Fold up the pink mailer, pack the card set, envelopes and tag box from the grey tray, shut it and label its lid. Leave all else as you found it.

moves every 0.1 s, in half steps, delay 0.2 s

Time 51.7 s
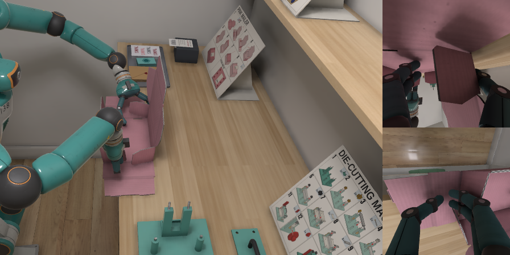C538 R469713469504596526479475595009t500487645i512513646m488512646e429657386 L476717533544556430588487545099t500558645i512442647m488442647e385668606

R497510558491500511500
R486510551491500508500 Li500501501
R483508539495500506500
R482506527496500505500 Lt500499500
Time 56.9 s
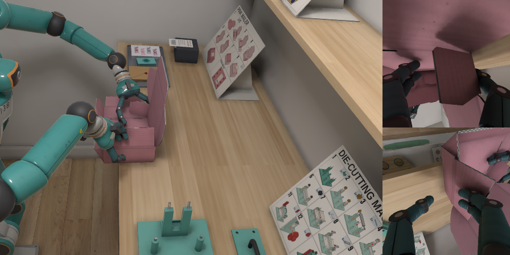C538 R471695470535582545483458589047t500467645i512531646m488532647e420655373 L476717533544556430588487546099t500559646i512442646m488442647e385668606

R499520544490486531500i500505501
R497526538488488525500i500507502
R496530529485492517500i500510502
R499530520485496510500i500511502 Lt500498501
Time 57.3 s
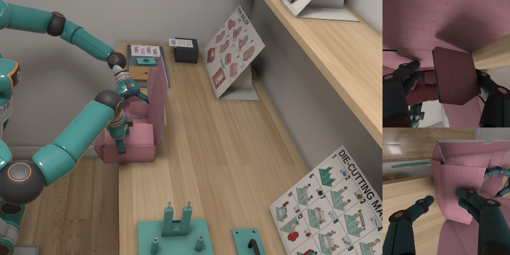C538 R471697479510590542483460590045t500467645i512526645m488532647e431654387 L476717533544556430588487545098t500558645i512442647m488442647e385668606

R501526512487498506500i500511502
R501520504492498503500i500511502
R501512502496500501500i500509502
Ri500508502
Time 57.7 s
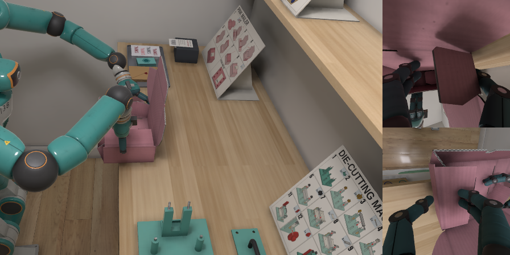C538 R470701483501594533482467593047t500467645i512531646m488532647e435655397 L476717533544556430588487545099t500559646i512442647m488442647e385668606

hold
R500510500 Lt500497500
R503516501493500500500i500505502
R504520502486500500500
R505524504483500500500i500503502
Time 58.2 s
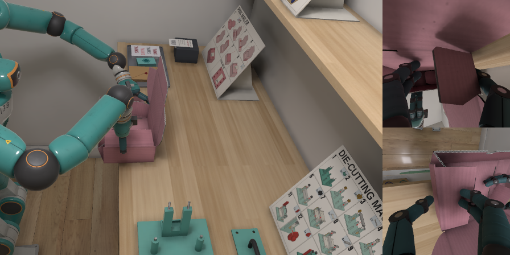C538 R470701483501594533482468593049t500467645i512534647m488532647e436655398 L476717533544556430588487545099t500559646i512442647m488442647e385668606

R508526504483500500500i500502501
R507524503482500498500i500501501
R507528500482502498500i500500501
Ri500498501 Lt500497501
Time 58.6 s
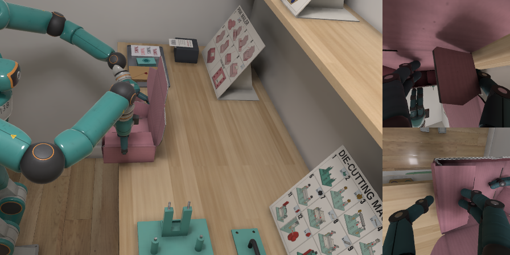C538 R471703483500597524480476595050t500467645i512536647m488531646e438653403 L476717533544556430588487545099t500559645i512443647m488442647e385668606

R508530497490504500500i500498501
Ri500497501
hold
Ri500496501m500502502 Li500500501
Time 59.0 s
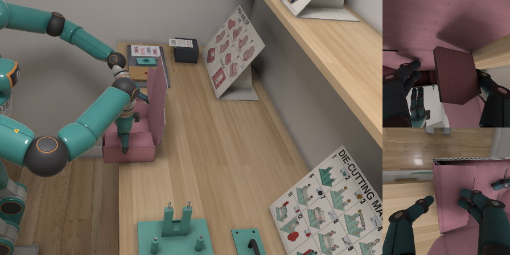C538 R471703484499598519480481596049t500467645i512535647m488531646e439652406 L476717533544556430588487545099t500559645i512443647m488442647e385668606

Rm500503502 L500520500508500490500t500496501
Ri500495501 L497518499509500484500
L497516499509500482500t500495501i500500501e488502511
R507530493493504497500i500494501m500504502 L496516498509500482500i500501500e488500511
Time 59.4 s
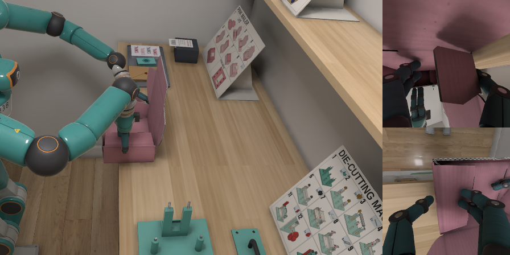C538 R471703484499598519480481596049t500467645i512535646m488530645e439652406 L476717533544555430588487545099t500560645i512443647m488442647e385668606

R506524491501504497500m500505503 L496518498509500484500i500501500
R505516489508504497500i500494501 Lt500494501m500501500
R503508491512506496500i500493501m500505503 Lt500492501i500504501m500504500
R499500491515504497500m500502501
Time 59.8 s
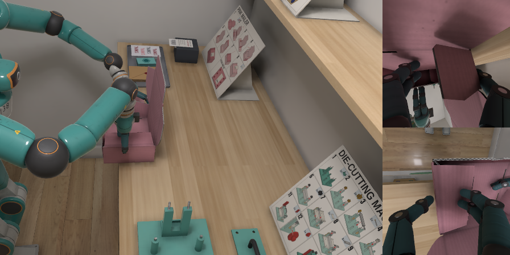C538 R471703484499598521479479596048t500467645i512534647m488530646e439653405 L475716533549552430587479545102t500561645i512442646m488442647e383668608

R498500494510502498500i500494500m500498499 Lt500497500i500502501m500502500
R501504494m500497498 Lt500498500i500501501m500499500
R502506496i500497499 Lt500499500
R502506496498502501500 Lt500499500i500500501m500498500
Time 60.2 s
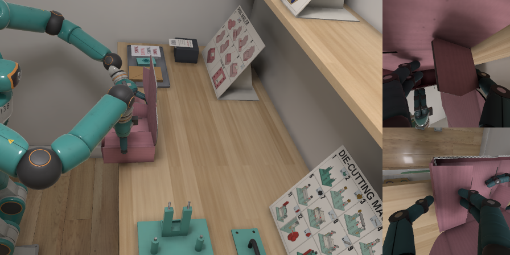C538 R471702483501595531481470593049t500467645i512531648m488535648e436655399 L475716533550552431586478545096t500558646i512442646m488446647e382668608

Ri500498498 Lt500499500
Lt500500501
Lm500499500
R502508499
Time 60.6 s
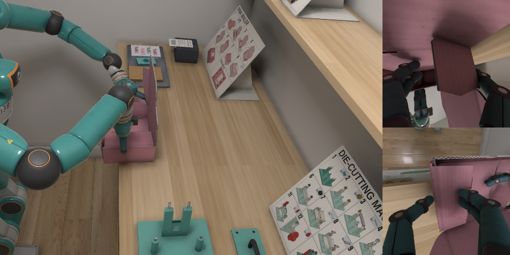C538 R471702483501595531481469593047t500467645i512530647m488532647e436655398 L475715533550552431586477545098t500559645i512442646m488444647e382668608

R502510499496500501500i500499500 Lt500498500m500499500
R503514501491500501500 Lt500498500i500499501
R504516499486498500500
R506518501486498500500i500499500 Lm500499500
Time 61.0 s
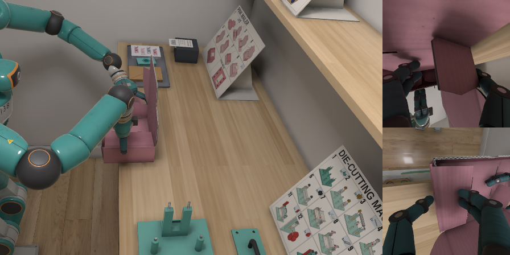C538 R471702483501595531482470594047t500467645i512530646m488532647e436655399 L475715533550552431586477545100t500560646i512442646m488443647e382668608

R507518503486500500500i500499500
R507518503484500499500 Lt500498500i500500501
R506512501487500499500 Lt500497501m500501500
R504508499 Li500501501
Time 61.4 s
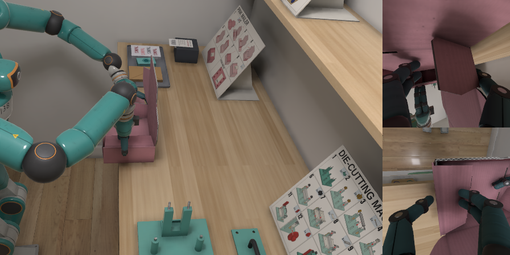C538 R471705483500598521481479596048t500467645i512531646m488532647e438654404 L475715533550552431586477545100t500560645i512443646m488443647e382668608

hold
Ri500500501 Lt500497500
hold
R503508501497500499500t500505500m500495500
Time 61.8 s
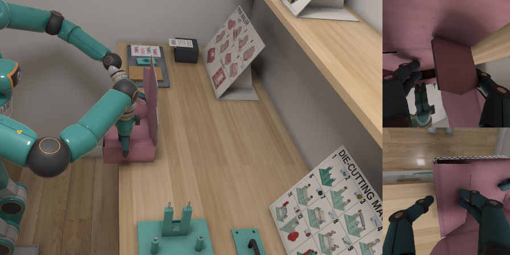C538 R472706483500599516481484597048t500467645i512531646m488532647e439654407 L475715533550552431586477545100t500560646i512442646m488443647e382668608

R506514501492500498500
R506516501486500497500t500505500m500495500 Lt500498500
R506518501486500497500t500505500m500501500 Li500500501
R507522500486500497500t500505500 Lt500499501
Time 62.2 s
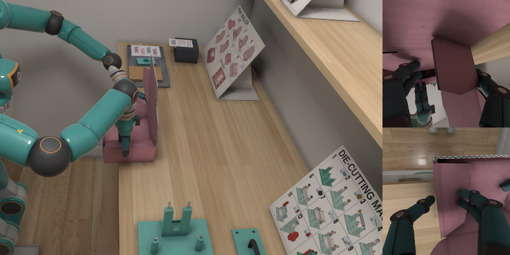C538 R472707483501599515481486597045t500469645i512532647m488530647e440654408 L475715533550552431586477545099t500559645i512443646m488443647e383668608

R507528500486500497500t500505500 Lm500499500
R507534503489502498500t500504499i500494499m500494499 Lt500499500i500499500
R507540503m500493499
R506536501497500499500t500504499i500493499m500493499 Lt500497500i500500501m500501500
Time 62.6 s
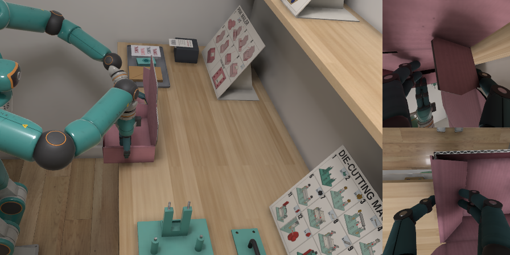C538 R473711483503600504480497598039t500475645i512532647m488531646e441653413 L475715533550552431586477545100t500560646i512443646m488443647e383668608

R503522501t500506498 Li500500501
Rt500507498i500496499m500496500 Lt500498501m500500499
Rt500508498i500496500m500496500 Li500499501m500499500
Rt500509498m500496500
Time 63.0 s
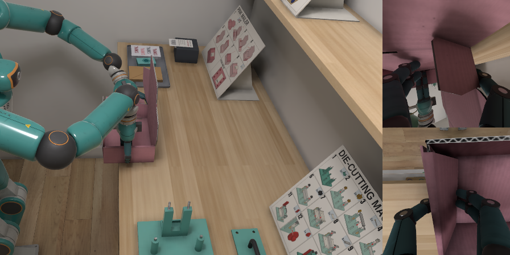C538 R474716483503600501481500598032t500476645i512526646m488525646e441656415 L475716533550552431586477545100t500560645i512443646m488443647e383668608

R501504502t500509497i500495499m500495499
R501504502t500510497i500494499m500494499
R501504502t500511497m500493499 Li500500501m500501500
Rt500512497i500494499 Lt500497500
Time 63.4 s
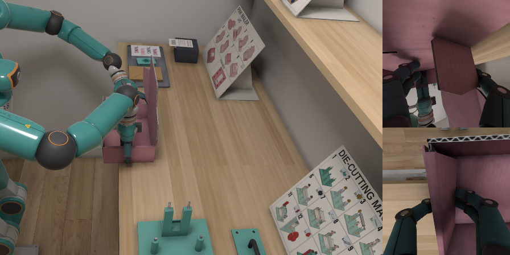C538 R474716483503600500481500598027t500479644i512524646m488523646e441656415 L475715533550552431586477545101t500560646i512442646m488442647e382668608

R501502502t500512496i500494498m500493498
Rt500513496i500493498m500492498 Lm500501500
R503504501t500514495i500491497m500490497
R502504499t500515495
Ri500490497m500489496 Lt500499500
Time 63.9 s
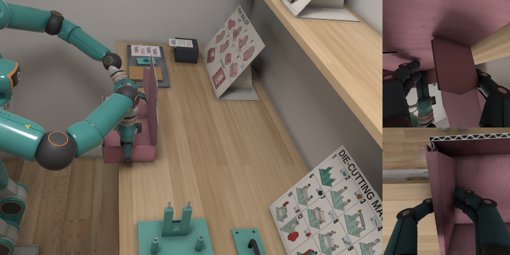C538 R474717482503600500481500598023t500481644i512522646m488521646e441656415 L475715533550552431586477545100t500560645i512443646m488443647e382668608

R502504499t500515494i500489497m500488496 Lm500499500
R502504496
Rt500516493i500488496m500486495
R502504496t500517493i500486496m500485495
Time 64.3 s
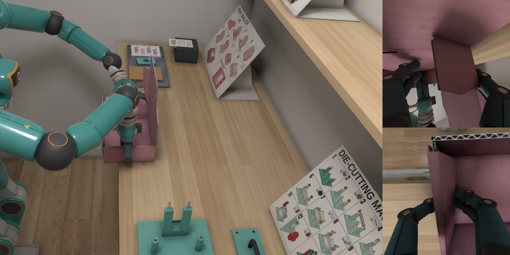C538 R474717482503600501480500598022t500483644i512522646m488521646e440656414 L475715533550552431586477545100t500560645i512443646m488443647e383668608

hold
Rt500518492i500485495m500483494 Li500499501
Rt500518492i500484495m500483494
R502502499
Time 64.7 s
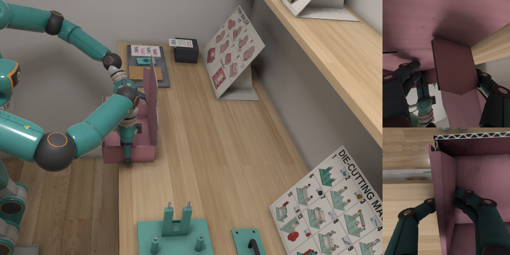C538 R474717482503600501481500598020t500484644i512521646m488521646e440656414 L475715533550552431586477545100t500560645i512443646m488443647e383668608

hold
Rt500517493m500486495
hold
hold
